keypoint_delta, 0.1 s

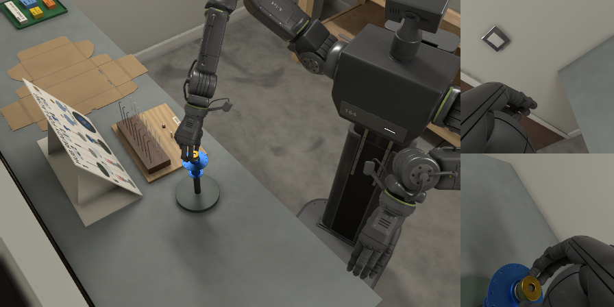R -99 957 821, 0 100 1, -41 1 -91, 26, tips 13 22 103, 20 59 105, 6 61 105, -9 34 48, -18 35 44. L 273 809 437, 0 100 0, 59 0 80, 81, tips 13 10 103, 18 -89 104, 3 -90 105, -11 -90 102, -24 -88 86. Base. Camera 1155, 0 76 65, 100 0 0

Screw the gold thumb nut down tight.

R499500502490499497512499499t500500500i500498500m500499500r500500499l501499500 L500499502500500500500500500 B500500500
